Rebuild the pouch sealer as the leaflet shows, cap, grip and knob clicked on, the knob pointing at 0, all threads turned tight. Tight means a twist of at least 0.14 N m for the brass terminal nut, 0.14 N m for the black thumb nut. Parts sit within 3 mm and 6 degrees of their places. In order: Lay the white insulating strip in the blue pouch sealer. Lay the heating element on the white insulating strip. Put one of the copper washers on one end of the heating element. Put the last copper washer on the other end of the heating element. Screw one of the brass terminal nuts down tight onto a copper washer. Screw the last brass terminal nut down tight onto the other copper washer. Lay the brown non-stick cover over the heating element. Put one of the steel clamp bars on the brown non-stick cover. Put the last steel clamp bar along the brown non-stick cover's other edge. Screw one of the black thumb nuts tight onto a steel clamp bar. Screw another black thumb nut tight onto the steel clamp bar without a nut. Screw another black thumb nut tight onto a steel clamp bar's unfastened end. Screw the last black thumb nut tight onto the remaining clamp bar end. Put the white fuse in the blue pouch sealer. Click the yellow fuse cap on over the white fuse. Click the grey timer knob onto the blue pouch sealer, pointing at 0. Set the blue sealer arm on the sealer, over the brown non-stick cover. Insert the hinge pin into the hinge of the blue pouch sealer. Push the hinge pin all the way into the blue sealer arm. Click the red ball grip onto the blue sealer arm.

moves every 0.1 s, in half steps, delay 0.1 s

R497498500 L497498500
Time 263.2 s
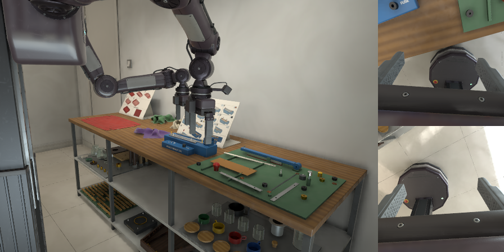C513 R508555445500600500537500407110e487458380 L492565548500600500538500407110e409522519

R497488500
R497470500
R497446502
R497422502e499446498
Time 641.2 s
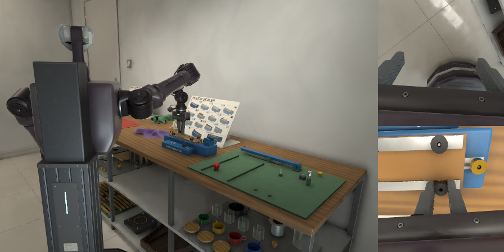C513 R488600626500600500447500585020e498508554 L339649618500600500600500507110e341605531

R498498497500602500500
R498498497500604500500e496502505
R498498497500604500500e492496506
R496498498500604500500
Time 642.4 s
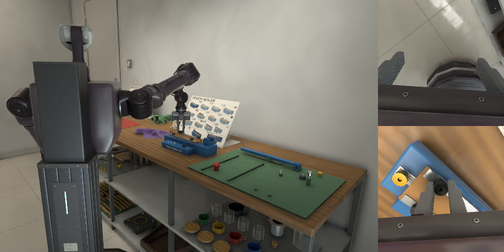C513 R488600625500600500598500478020e498508554 L339649618500600500600500507110e341604531

R497496500500604500500e501510504
R499496498502582499500e496502505
R499496498502540499500
hold
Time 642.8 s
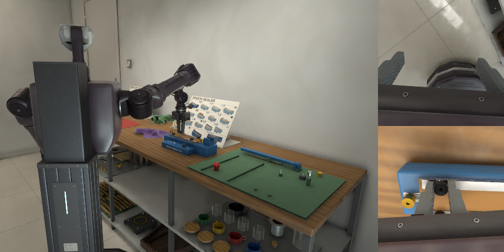C513 R488600625500600500577500436020e498509554 L339649618500600500600500507110e341604531

hold
R499496498500498500510
R499496498500498500506
hold
hold
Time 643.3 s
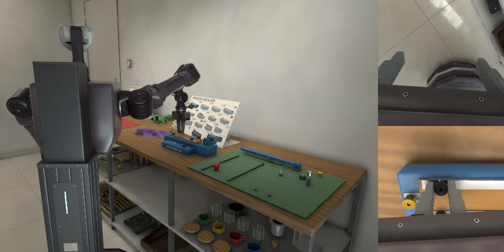C513 R488600626500600500578500437029e498509554 L339649618500600500600500507110e341604531

R498498497500494500500
R498500497500458500500
R499498498502418499500
R499498498502400499500
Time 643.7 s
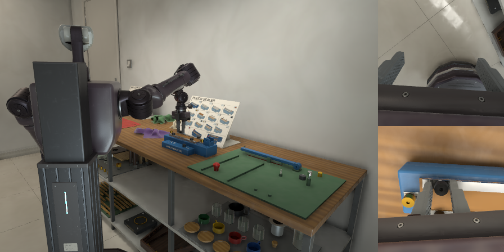C513 R487600626500600500590500456026e497507553 L339649618500600500600500507110e341604531

R498496497500396500500
R499498496500396500500
R499498498500398500500
R499498498500398500500
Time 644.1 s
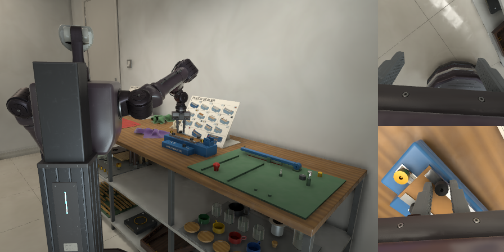C513 R488600625500600500595500532026e494503553 L339649618500600500600500507110e341604531

R499496498502396499500e485488506
R499498498502396499500e494498505
R499498498500398500500e493502508
R499498496500398500500e495504506
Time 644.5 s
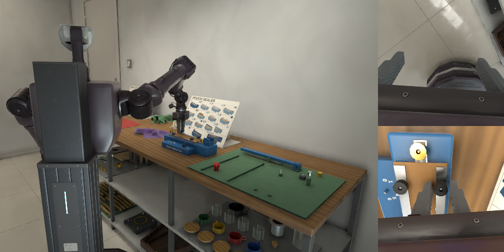C513 R488600626500600500544500590026e492501554 L339649618500600500600500507110e341604531

R498498497502396499500e496504505
R499498498502398499500e495500506
R499498498500398500500e493500508
R499498498500396500500e496506508
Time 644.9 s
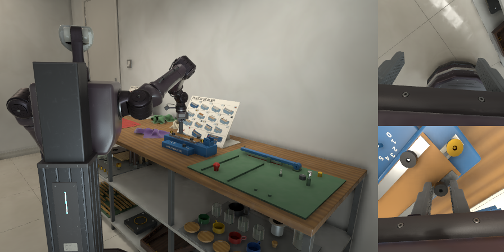C513 R488600626500600500459500591026e492501553 L339649618500600500600500507110e341604531

R498498497500396500500e498506507
R498496497502398499500e496502505
R498498497502398499500e496502505
R500498497500396500500e495504506
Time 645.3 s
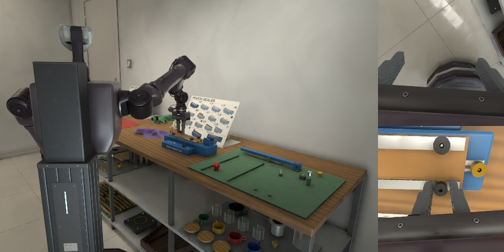C513 R487600626500600500411500545026e492501553 L339649618500600500600500507110e341605531

R499498498500396500500e495504506
R499498498500398500500e495502506
R498496497500398500500e495500506
R498498497502396499500e496502505
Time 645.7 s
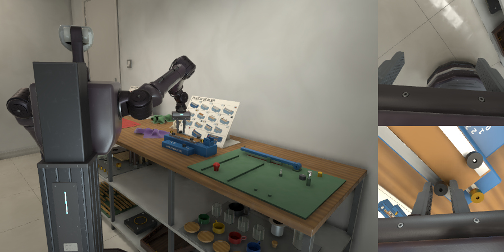C513 R488600626500600500405500469026e492501553 L339649618500600500600500507110e341604531

R498498497502396499500e499506506
R499498498500396500500e495504506
R499498498500398500500e491500509
R499498498500398500500e493500508
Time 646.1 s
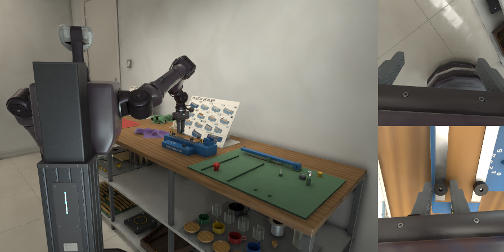C513 R488600626500600500464500407026e492501553 L339649618500600500600500507110e341605531

R498496497500404500500e493500508
R498498497500440500500
R498498497500478500500
hold
